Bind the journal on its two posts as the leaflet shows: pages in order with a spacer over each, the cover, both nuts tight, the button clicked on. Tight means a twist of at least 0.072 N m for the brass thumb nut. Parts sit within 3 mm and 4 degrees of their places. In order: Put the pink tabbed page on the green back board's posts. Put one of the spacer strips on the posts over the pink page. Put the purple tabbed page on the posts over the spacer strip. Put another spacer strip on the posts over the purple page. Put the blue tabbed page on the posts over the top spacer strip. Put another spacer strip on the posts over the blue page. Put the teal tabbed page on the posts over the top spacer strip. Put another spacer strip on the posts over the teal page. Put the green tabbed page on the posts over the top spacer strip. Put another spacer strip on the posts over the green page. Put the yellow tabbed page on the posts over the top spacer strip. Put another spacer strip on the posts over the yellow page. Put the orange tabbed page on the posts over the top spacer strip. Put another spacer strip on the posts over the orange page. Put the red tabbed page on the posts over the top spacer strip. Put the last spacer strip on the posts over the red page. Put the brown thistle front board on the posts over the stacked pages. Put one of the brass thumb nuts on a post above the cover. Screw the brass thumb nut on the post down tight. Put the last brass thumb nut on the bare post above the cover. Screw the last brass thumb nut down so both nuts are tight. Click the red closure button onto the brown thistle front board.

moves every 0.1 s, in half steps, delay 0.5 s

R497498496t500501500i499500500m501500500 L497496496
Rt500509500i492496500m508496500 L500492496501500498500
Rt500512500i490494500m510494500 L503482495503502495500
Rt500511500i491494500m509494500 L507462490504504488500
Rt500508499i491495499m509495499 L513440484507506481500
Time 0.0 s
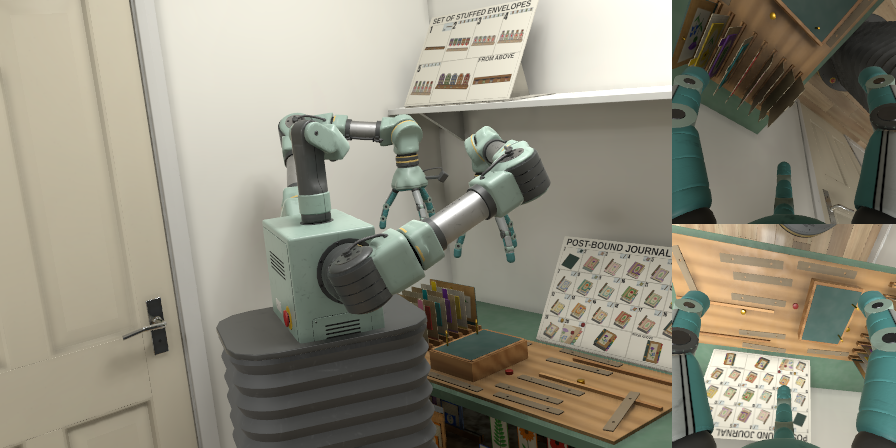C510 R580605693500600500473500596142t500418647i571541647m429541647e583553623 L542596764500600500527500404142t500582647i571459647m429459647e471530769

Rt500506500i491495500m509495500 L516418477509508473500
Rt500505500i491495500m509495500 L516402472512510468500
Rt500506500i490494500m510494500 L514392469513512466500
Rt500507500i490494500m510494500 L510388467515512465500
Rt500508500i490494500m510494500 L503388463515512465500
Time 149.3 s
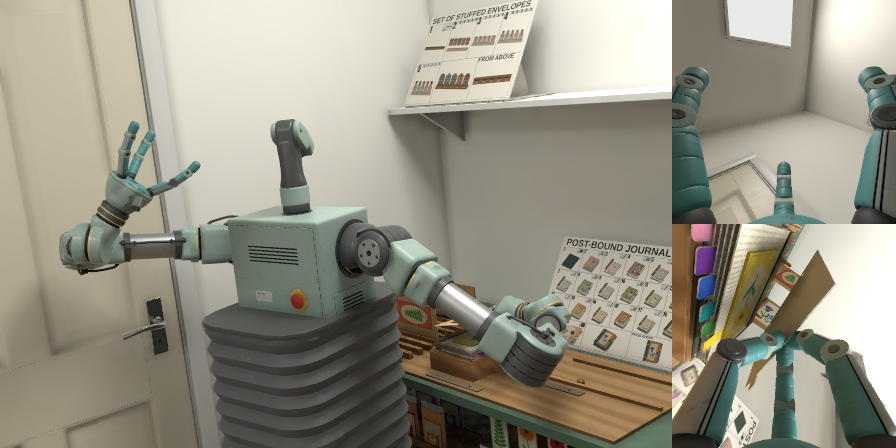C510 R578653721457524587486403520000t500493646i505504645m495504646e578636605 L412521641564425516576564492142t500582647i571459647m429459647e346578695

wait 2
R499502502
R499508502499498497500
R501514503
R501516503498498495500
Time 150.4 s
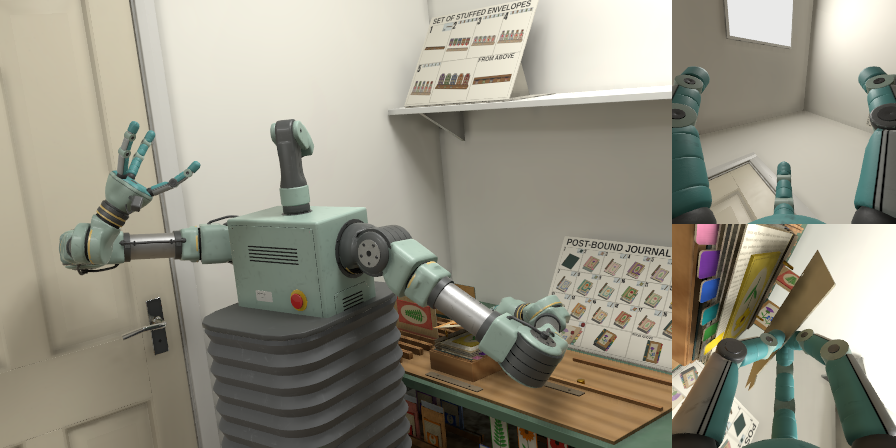C510 R578654721457525587485403520000t500493646i505504645m495504646e578637605 L412521641564425516576564492142t500582647i571459647m429459647e346578695

R499516502
R499510502
hold
hold
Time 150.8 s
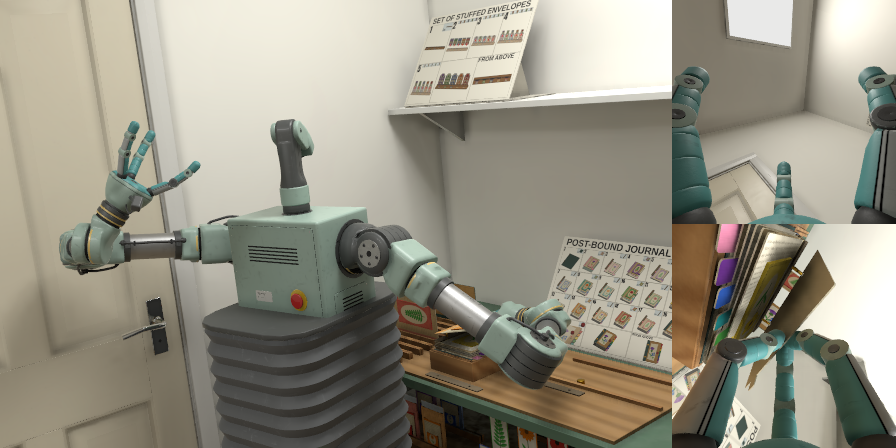C510 R578657722457526586483403520000t500493646i505504645m495504646e578638606 L412521641564425516576564492142t500582647i571459647m429459647e346578695

hold
Rt500512493i486491490m514491490
Rt500499500i499500500m501500500
Rt500499500i501501500m499501500
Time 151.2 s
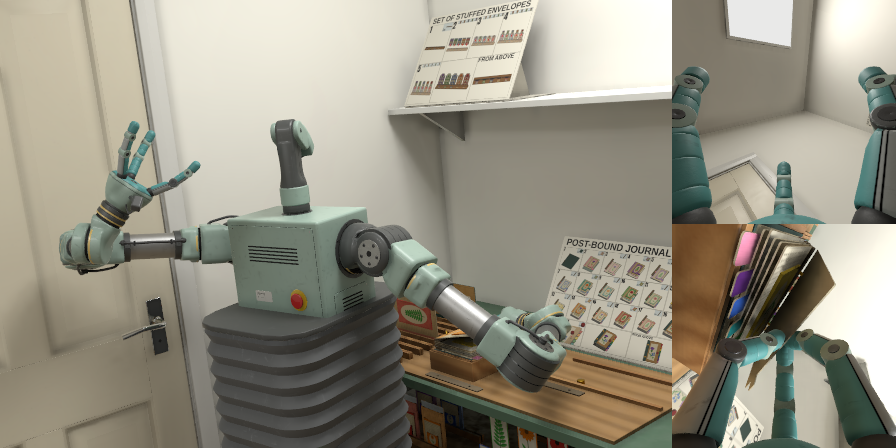C510 R578660722457526586484403520000t500493646i505504645m495504646e577640607 L412521641564425516576564492142t500582647i571459647m429459647e346578695

Rt500498500i502501500m498501500
Rt500497499i503501499m497501499
Rt500494499i505502500m495502500
Rt500494499
Rt500497500i504501501m496502501
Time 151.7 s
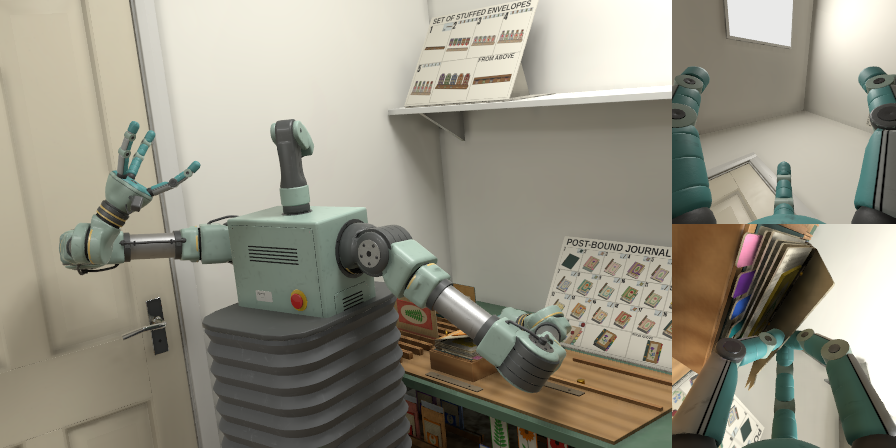C510 R578660722457526586483404520001t500491647i506505646m494505646e577640606 L412521641564425516576564492142t500582647i571459647m429459647e346578695

hold
hold
Rm499500500
R500498500
R503498495i501501500e495504497
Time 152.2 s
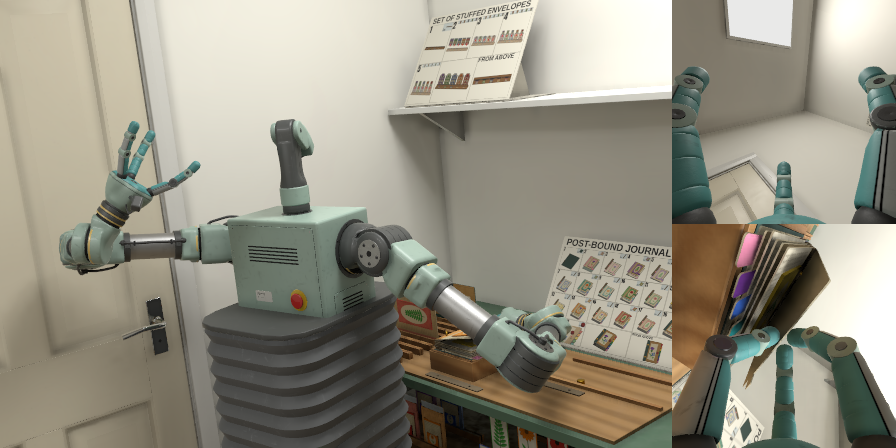C510 R578660722457526586483403520009t500486646i510507646m490507646e577640606 L412521641564425516576564492142t500582647i571459647m429459647e346578695

R510498485
R516498477
R522498471
R520490474500494496500
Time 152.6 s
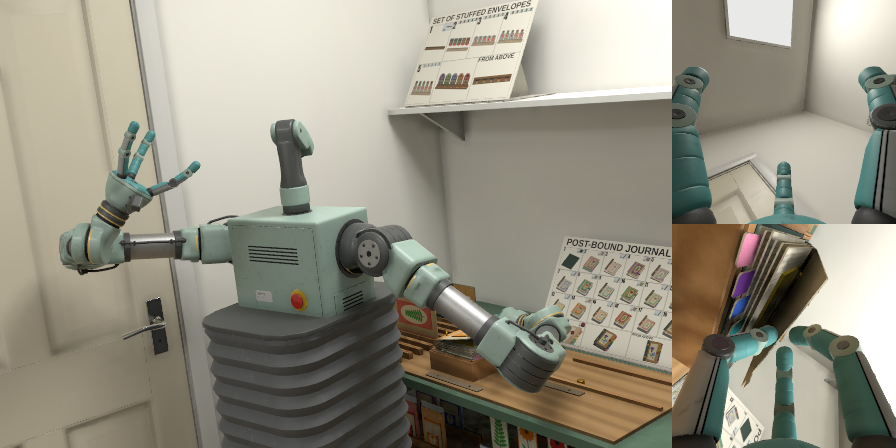C510 R578660722457526586483403520014t500484647i512507646m487508647e577640606 L412521641564425516576564492142t500582647i571459647m429459647e346578695

R516474481497486487500
R511470492495474475500
R508476497492460462500
R510496498489446452500t500492500i508504500m492504500
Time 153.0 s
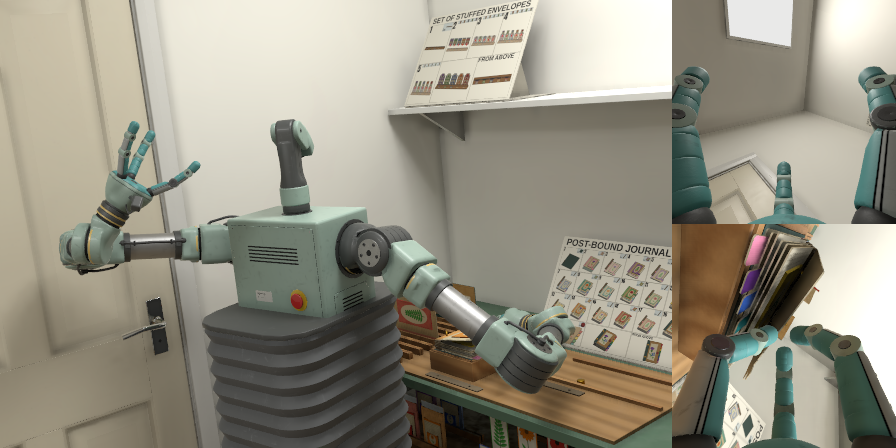C510 R580660719457526586483404520015t500484647i513508646m487508647e576639605 L412521641564425516576564492142t500582647i571459647m429459647e346578695

R514510494488436444500t500491500
R518522491486432439500t500492500i507504500m493504500
R519530489487430437500
R520532488485430436500
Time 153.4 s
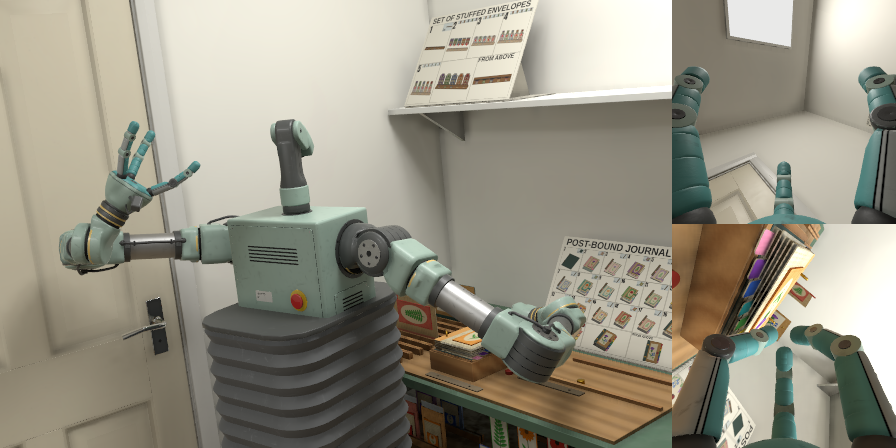C510 R583657715453530583476405520015t500484647i513508646m487508647e580634604 L412521641564425516576564492142t500582647i571459647m429459647e346578695

R518534487485430436500
R518534487485430436500
R515534488486430435500
R515534488487432437500
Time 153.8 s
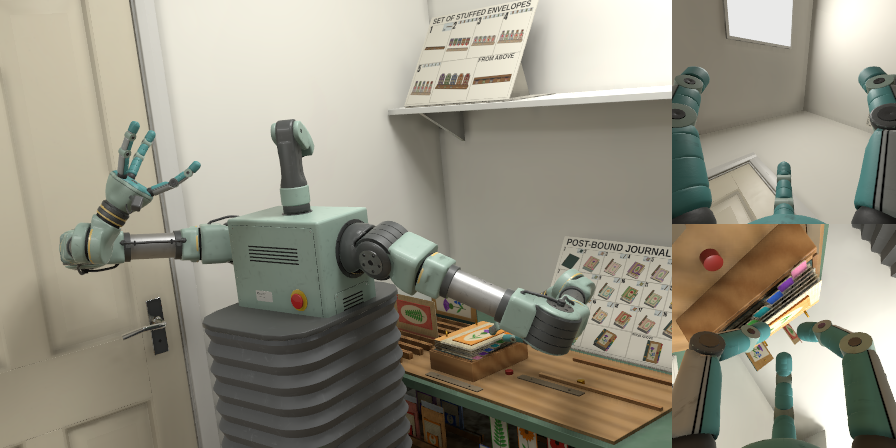C510 R585660713439555557437422508032t500476647i521512646m479512647e591626615 L412521641564425516576564492142t500582647i571459647m429459647e346578695

R514534487487434437500
R511530488488440444500
R508524488490450454500
R506522492494466468500
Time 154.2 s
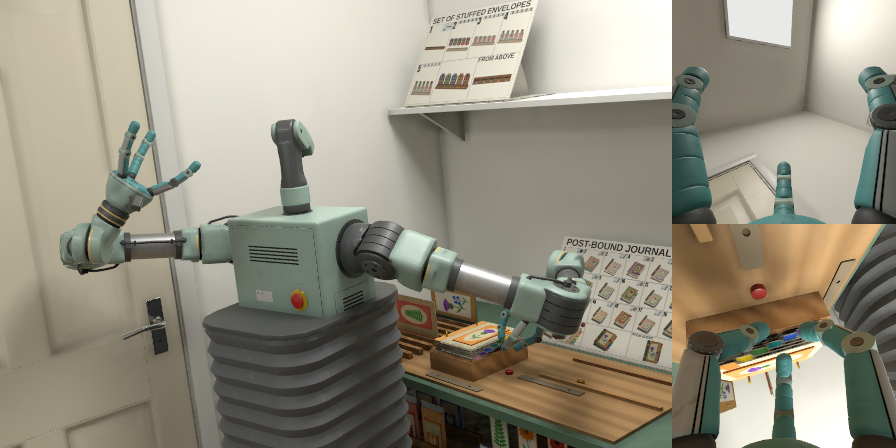C510 R589667710448581526415451481034t500475647i521513646m479512647e598621627 L412520641564425516576564492142t500582647i571459647m429459647e346578695

R503524495496480482500
R501522498
R498512499499498497500
hold
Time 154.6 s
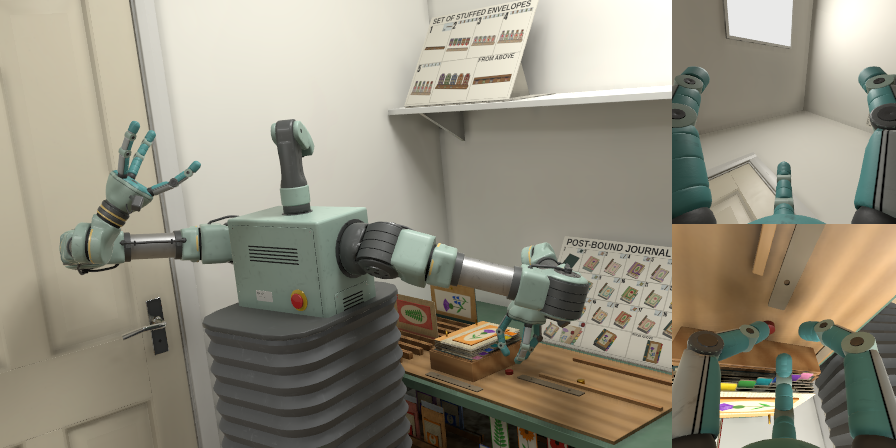C510 R592674707475597503416480450034t500475647i521513646m479512647e602617635 L412520641564425516576564492142t500582647i571459647m429459647e346578695

hold
hold
R498504499
R498512499
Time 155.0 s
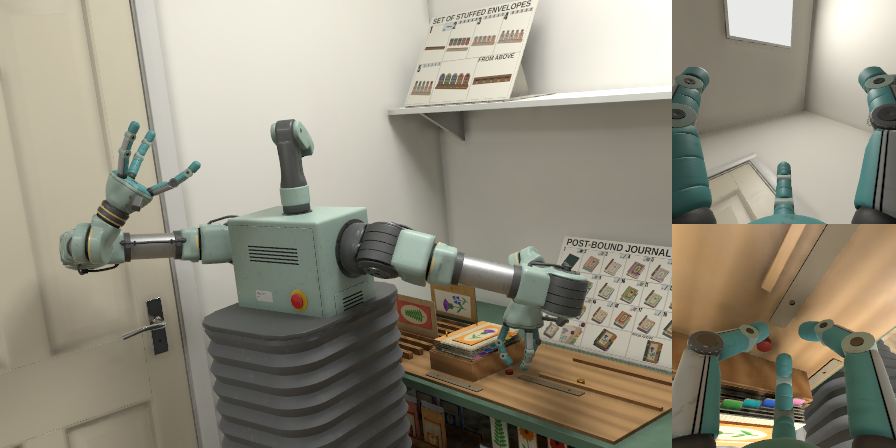C510 R593678706486599498421488440034t500475647i521513646m479512647e603617637 L412521641564425516576564492142t500582647i571459647m429459647e346578695

R498520499
R497522501
R498520499
R496514498
hold
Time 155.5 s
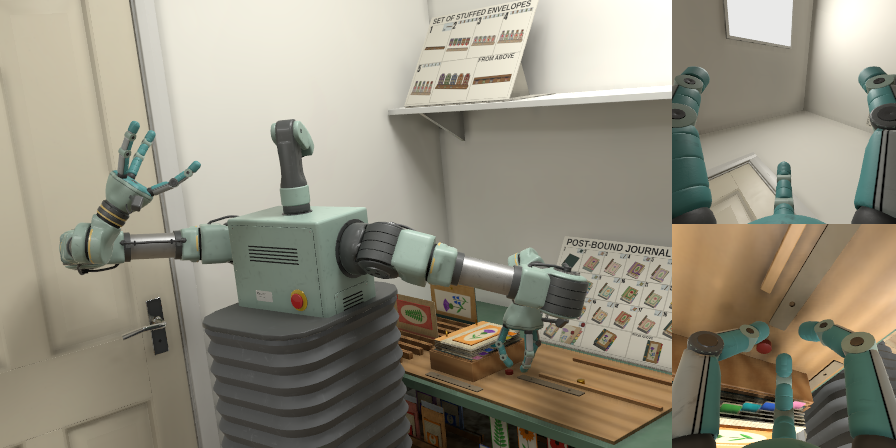C510 R593679706486599498421488440034t500475647i521513646m479512647e602617637 L412520641564425516576564492142t500582647i571459647m429459647e346578695

R494502499
R489498495
R483498489
R479498485
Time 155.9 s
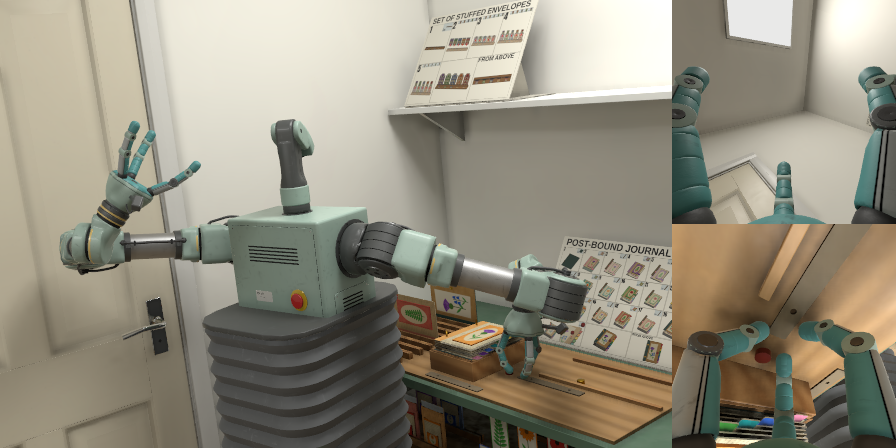C510 R593683705486599498421488440034t500475647i521513646m479512647e602619637 L412520641564425516576564492142t500582647i571459647m429459647e346578695

R477498484
R475498483
R475498483
R476498481
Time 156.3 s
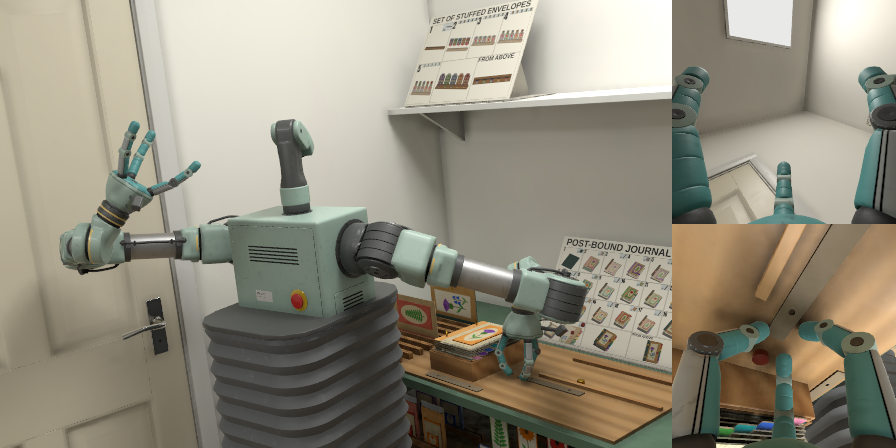C510 R592684705486599499421488440034t500475647i521513646m479512647e602619637 L412520641564425516576564492142t500582647i571459647m429459647e346578695

R478498482
R480498486
R485498490
R489498495
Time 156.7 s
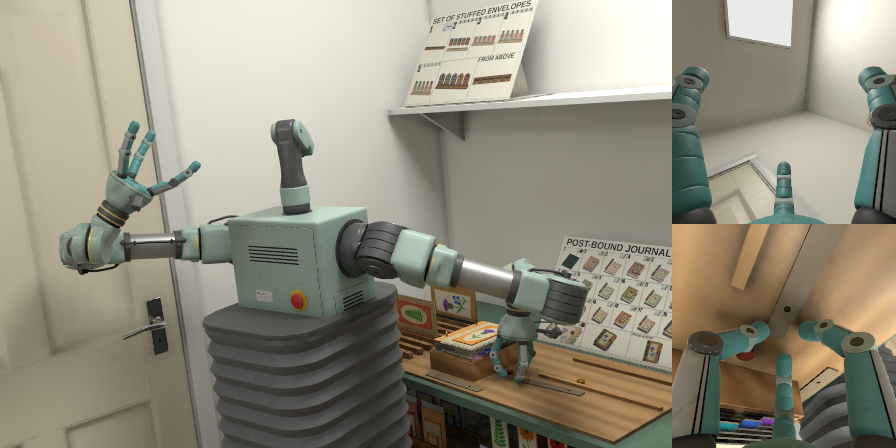C510 R588684702486599499421488440034t500475647i521513646m479512647e601619634 L412521641564425516576564492142t500582647i571459647m429459647e346578695

hold
hold
hold
hold
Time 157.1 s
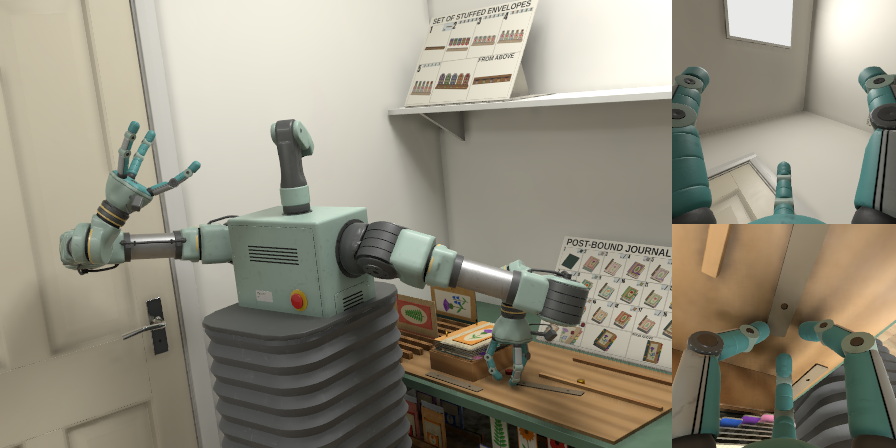C510 R585684699486599499421488440034t500475647i521513646m479512647e600619631 L412521641564425516576564492142t500582647i571459647m429459647e346578695

hold
hold
hold
R501488503
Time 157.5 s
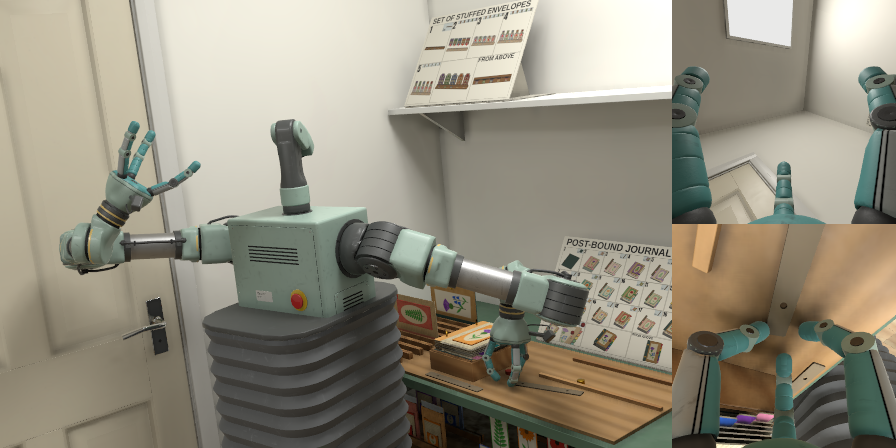C510 R584684699486599499421488440034t500475647i521513646m479512647e600619630 L412521641564425516576564492142t500582647i571459647m429459647e346578695

R504476502
R514466494501496498500
R528466481500492496500
R551474461502482492500
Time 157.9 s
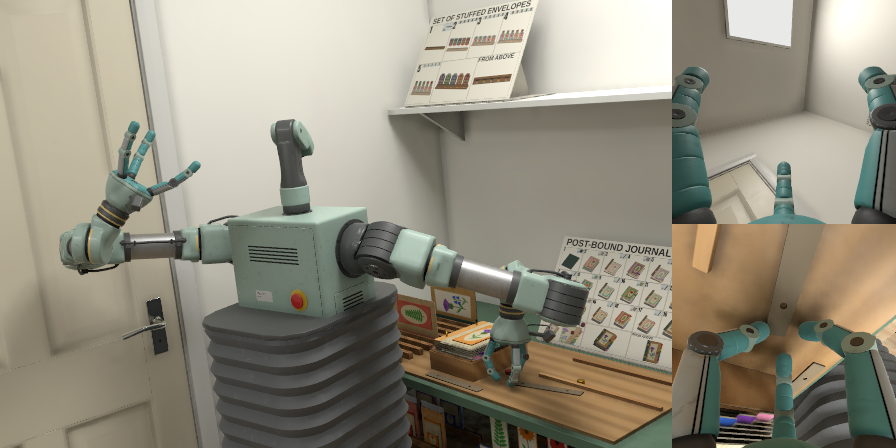C510 R584684699486599499421488440034t500475647i521513646m479512647e600619630 L412521641564425516576564492142t500582647i571459647m429459647e346578695

R568482445502472487500t500497500i503501500m497502500
R574488439504466484500
R564492445505466482500
R541504463505476487500i501501500
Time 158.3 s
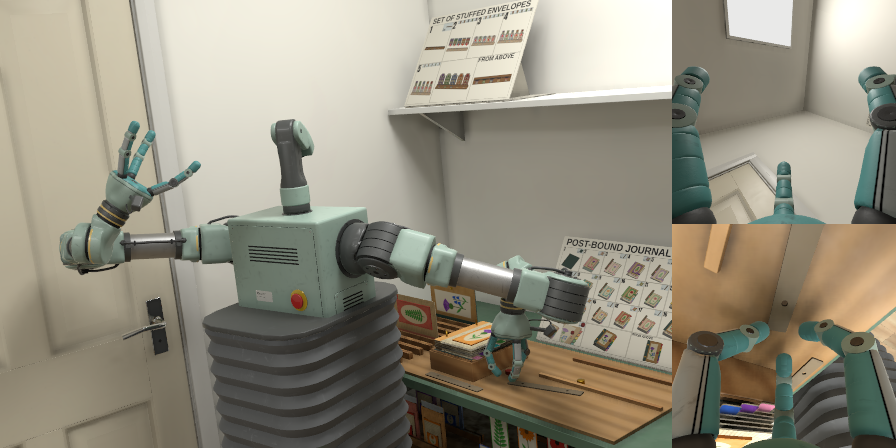C510 R585680698487599499421489439034t500475647i521513646m479512647e601617630 L412520641564425516576564492142t500582647i571459647m429459647e346578695

R523514480502486492500
R508514493
hold
hold
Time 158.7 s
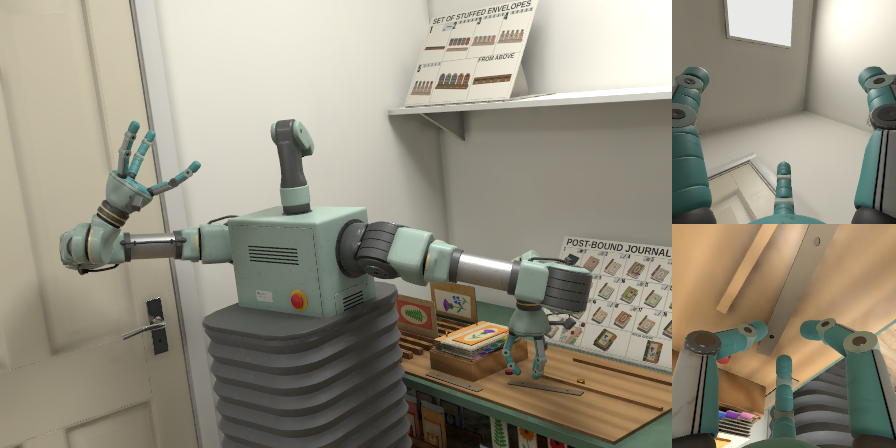C510 R595677690493600498430494429038t500473647i523513646m477514647e600610622 L412521641564425516576564492142t500582647i571459647m429459647e346578695

hold
R497498501
R497500501
R496506503502500501500
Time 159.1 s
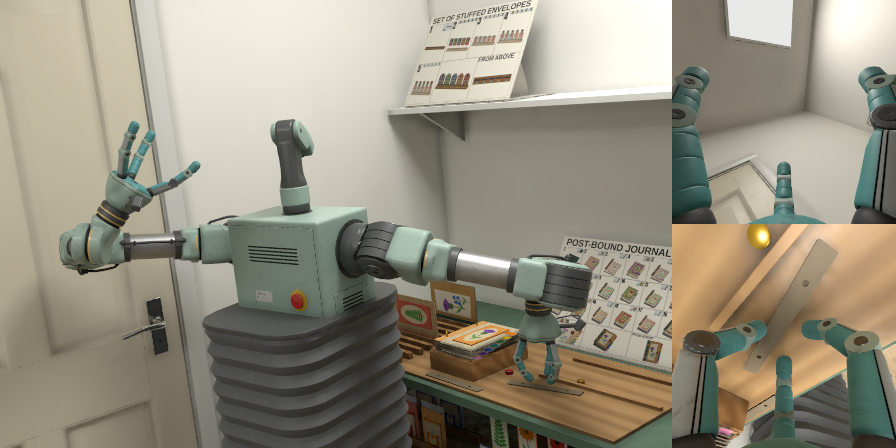C510 R601679685499600500438499421040t500472647i524514647m476514647e599607617 L412521641564425516576564492142t500582647i571459647m429459647e346578695

R496514503503500499500
R496520503
R497524501503500499500t500504500i497498500m504498500
R497522501t500505500i496497500m504497500
R498516499t500505500m504497500
R497508501t500505500i496498500m505497500
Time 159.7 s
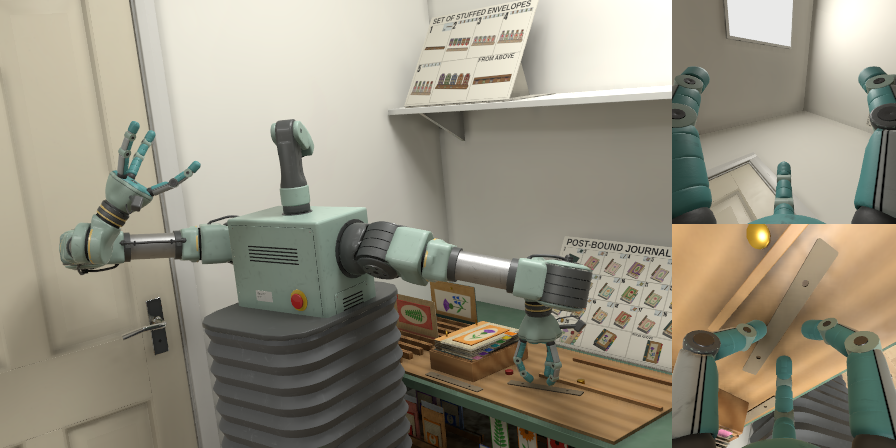C510 R601680685499600500438499421040t500472647i524514647m476514647e599607617 L412521641564425516576564492142t500582647i571459647m429459647e346578695

Rt500502499i497499499m503499499
R499504502t500505498i493496498m507496497
Rt500507497i489494496m510494495
Rt500505499i493496498m506496498
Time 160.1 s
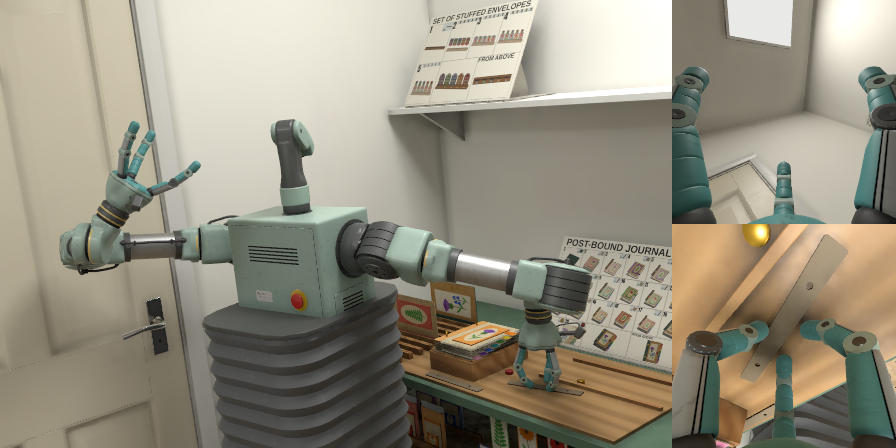C510 R601684685499600502438501421035t500475647i522513647m478513647e598609617 L412521641564425516576564492142t500582647i571459647m429459647e346578695

Rt500504499i495496498m505496498
Rt500503499i496496498m504496498
R499500502
R499494502
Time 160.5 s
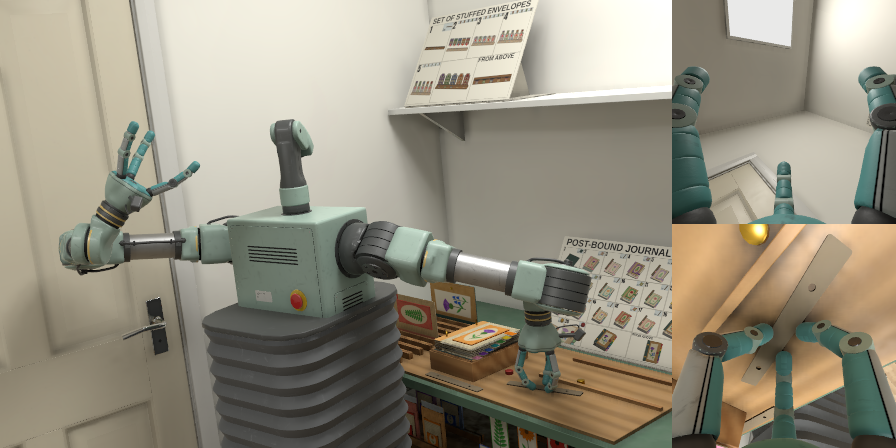C510 R601685685499600502438501421025t500480646i518510645m482510646e598609617 L411521641564425516576564492142t500582647i571459647m429459647e346578695

R500482500
R503460499500502500500
R505438496500506500500
R507414490500518500500
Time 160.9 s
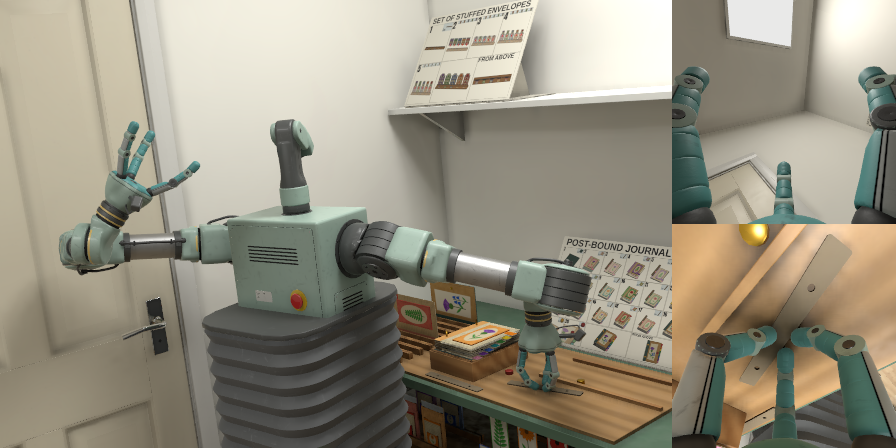C510 R601685685500600502438501421016t500483645i513509644m487509644e598609617 L412521641564425516576564492142t500582647i571459647m429459647e346578695

R508398488500534500500
R500408500497554501500
R488432519497568501500
R469460552499578502500
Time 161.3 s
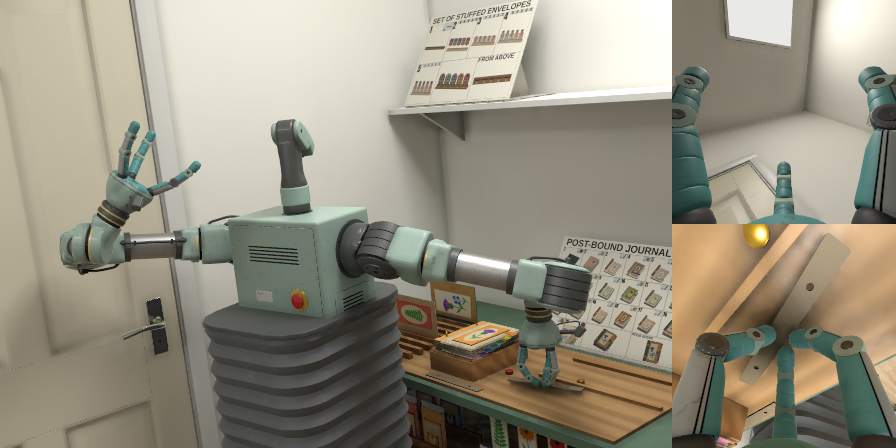C510 R601681685499600502438501422014t500482645i511508643m489508643e598608616 L412520641564425516576564492142t500582647i571459647m429459647e346578695

R455478580499582502500
R438486608499584502500
R430488619497586501500
R427488627497586501500
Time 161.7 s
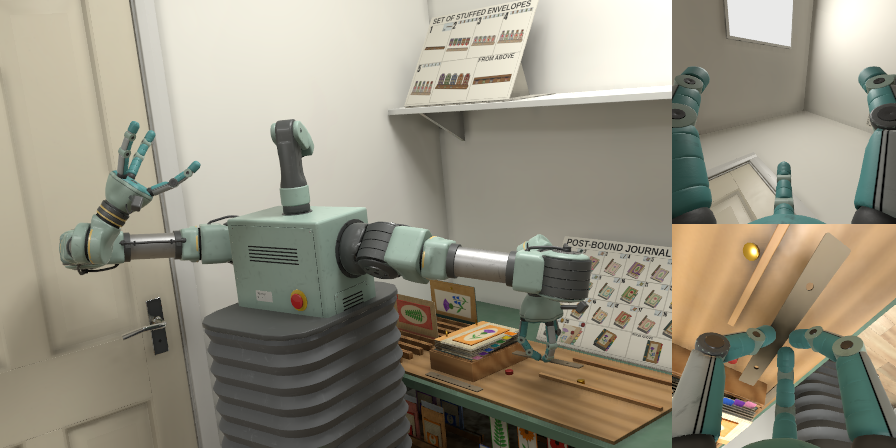C510 R603667683500600502425501434014t500482645i511508643m490508643e598601613 L412521641564425516576564492142t500582647i571459647m429459647e346578695

R424488627497586501500e512534652
R424488627500586500500e507504654
R426486624500586500500e500484650
R428488620500584500500e491480646
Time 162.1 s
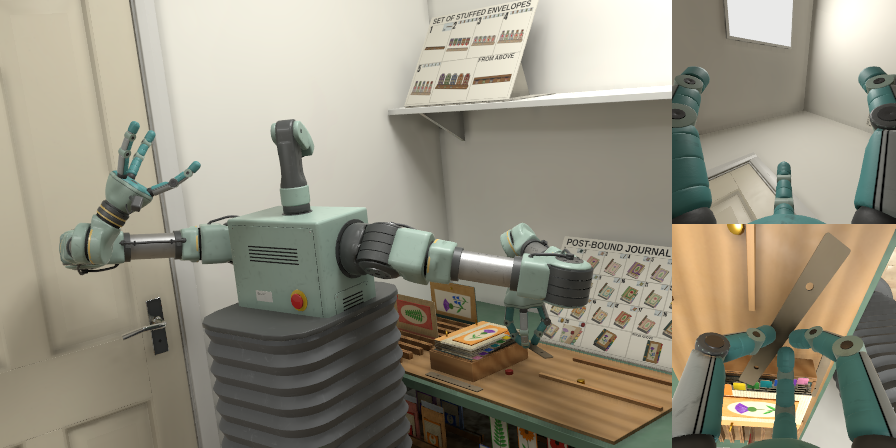C510 R594661698500600501401500483014t500482645i510508643m490508643e602608625 L412521641564425516576564492142t500582647i571459647m429459647e346578695

R430488615500580500500e482482637
R441490598500568500500e478486614
R455492576500552500500e478488588
R473500545500532500500e484498550
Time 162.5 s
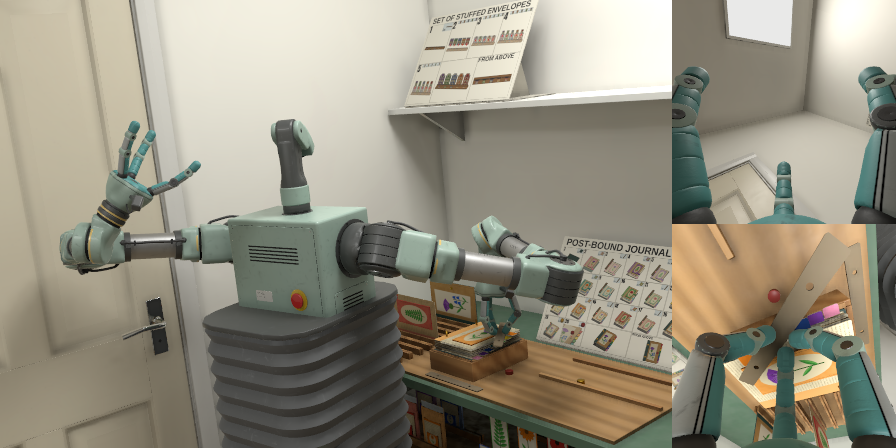C510 R582660720500600500406500535013t500482645i510508643m490508643e605615652 L412520641564425516576564492142t500582647i571459647m429459647e346578695

R485510521502518501500e491502522
hold
R498506499
hold
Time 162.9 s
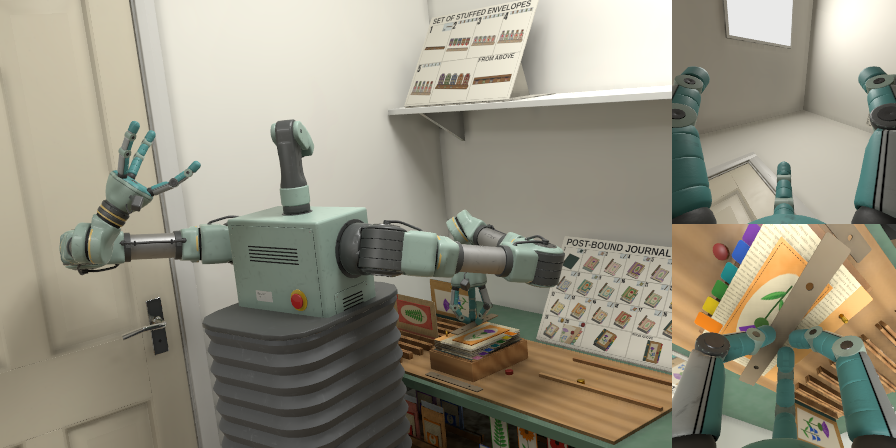C510 R570658740500600500432500573013t500482645i510508643m490508643e602611677 L412520642564425516576564492142t500582647i571459647m429459647e346578695

hold
hold
hold
hold
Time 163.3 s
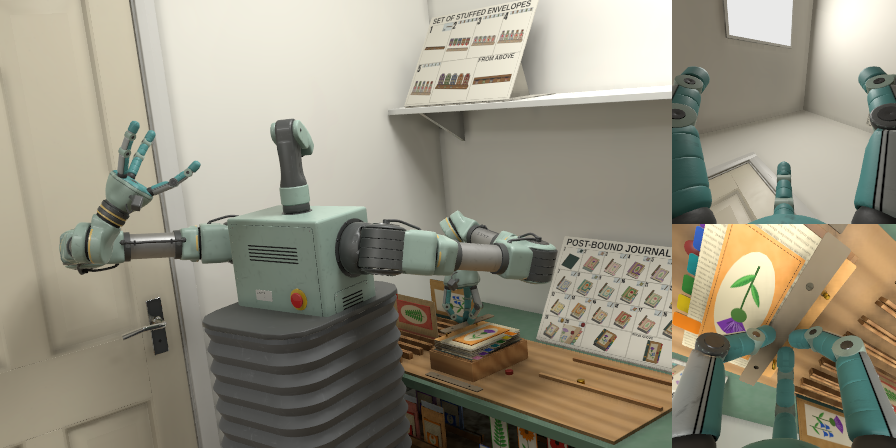C510 R568660744500600500440500580013t500482645i510508643m490508643e600611684 L412520642564425516576564492142t500582647i571459647m429459647e346578695

R500498496
hold
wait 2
R494496504
R491498509501500498500
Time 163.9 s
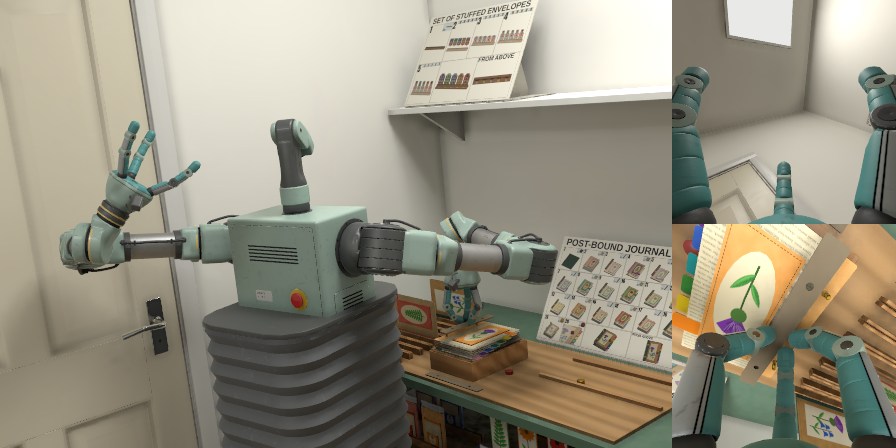C510 R568660744500600500440499580013t500482645i510508643m490508643e600611683 L412520641564425516576564492142t500582647i571459647m429459647e346578695

R484498519
R480500526500500496500
R481500524
R486502515
R493506505
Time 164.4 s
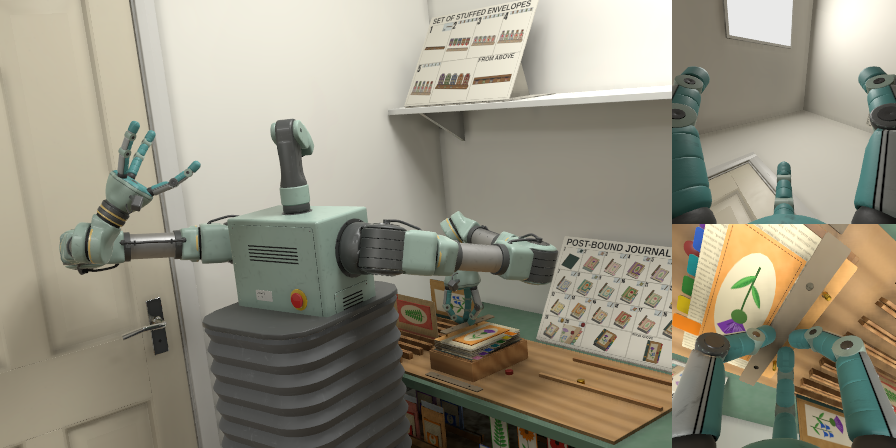C510 R567660744500600500440499580013t500482645i510508643m490508643e600611683 L412520641564425516576564492142t500582647i571459647m429459647e346578695

R497512501503500499500
R499518497
R499520497
R499514497
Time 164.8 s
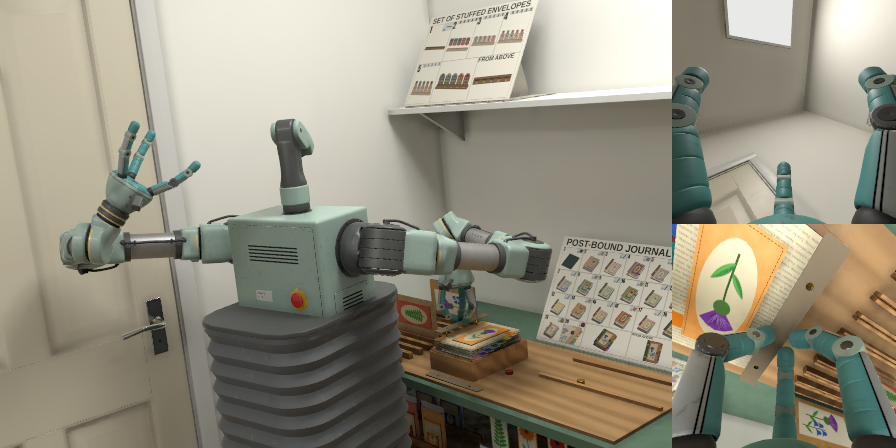C510 R565660748501600500440501580013t500482645i510508643m490508643e598611688 L412520641564425516576564492142t500582647i571459647m429459647e346578695

hold
hold
hold
hold
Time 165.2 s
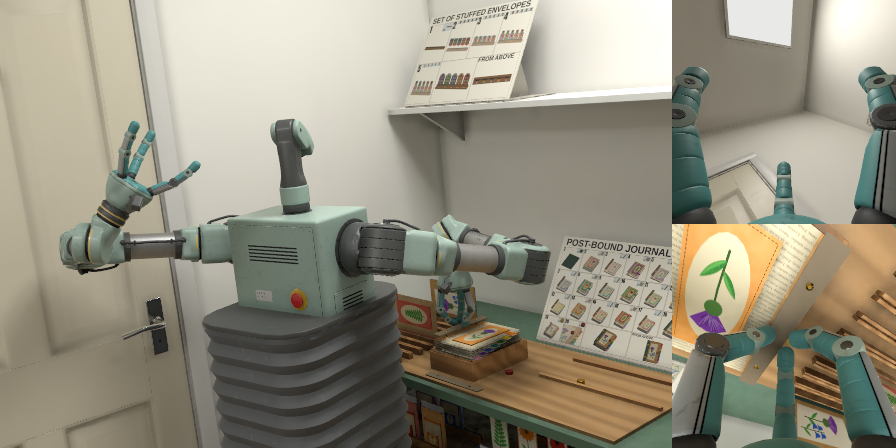C510 R564663749502600501440500580013t500482645i510508643m490508643e598613689 L412520641564425516576564492142t500582647i571459647m429459647e346578695

Rt500502499i502499500m498499500
Rt500498500i507502502m494501502
Rt500495501i510503503m490503503
Rt500494502i509504503m491504503
Rt500496501
Ri502501501
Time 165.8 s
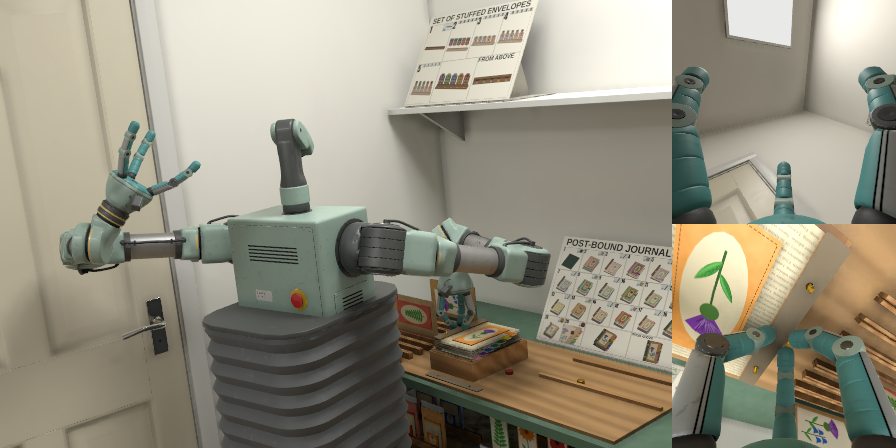C510 R564664749502600501440500580013t500482645i510508643m490508643e597614688 L412520642564425516576564492142t500582647i571459647m429459647e346578695

hold
R498494499
R498480499
R496462503500498500500
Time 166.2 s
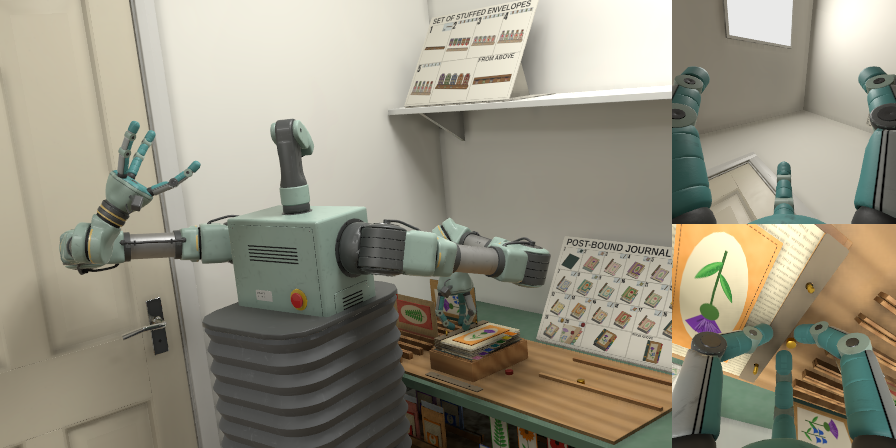C510 R564664749502600501440500580024t500479646i517510645m483510645e598614688 L412520642564425516576564492142t500582647i571459647m429459647e346578695

R490454515500486500500
R479454532503468499500t500504500i496498500m503498500
R464454558505440498500m504498500
R453446579510414498500t500501500i498499499m501499500
R444438597513390497500t500504499i494497498m505497498
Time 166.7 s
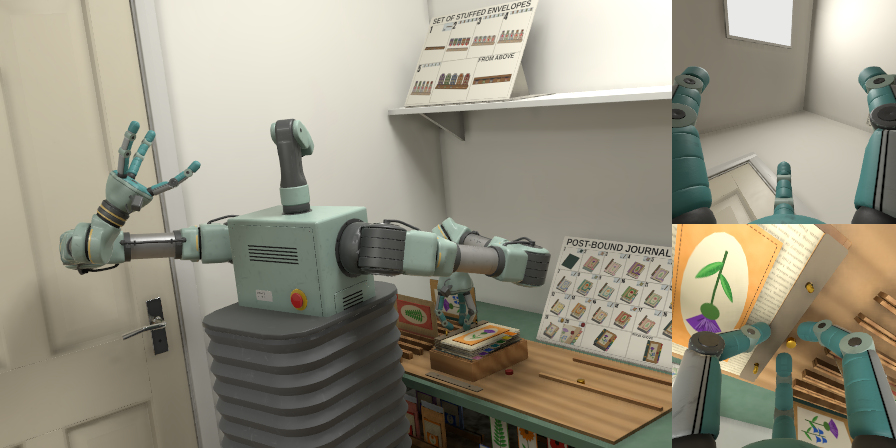C510 R564664749502600501440500580031t500476646i520512647m480512646e598613689 L412520642564425516576564492142t500582647i571459647m429459647e346578695

R440432604513378496500t500501500i499499500m501499500
R438432605513372496500t500503499i497498499m504498499
R439432602513372496500t500505498i494496497m507496497
R447444592513386497500t500500501i501501501m499500501
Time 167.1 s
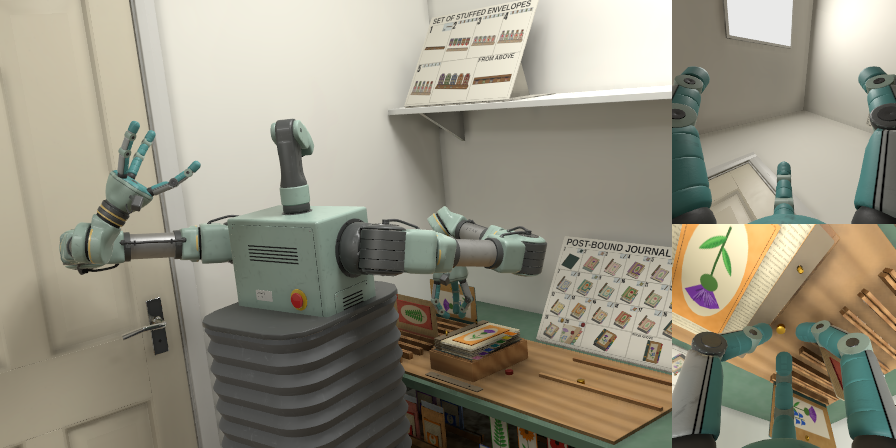C510 R562657753502600502431500573028t500478646i519511647m481511646e597607694 L412520641564425516576564492142t500582647i571459647m429459647e346578695

R455460576513404497500
R469502552510434498500
R483540529507460499500
R495562511503482499500
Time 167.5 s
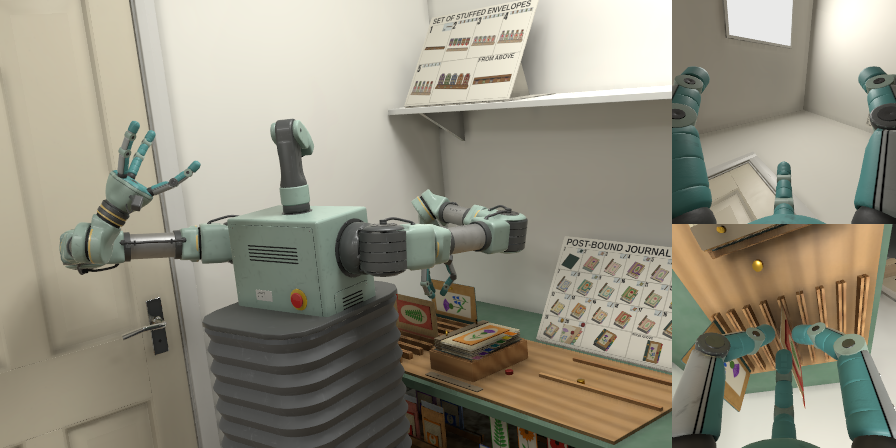C510 R551645773499599511400499506020t500481646i515509646m484509646e590596708 L412520642564425516576564492142t500582647i571459647m429459647e346578695

R499556502502492501500
R499534497
hold
hold
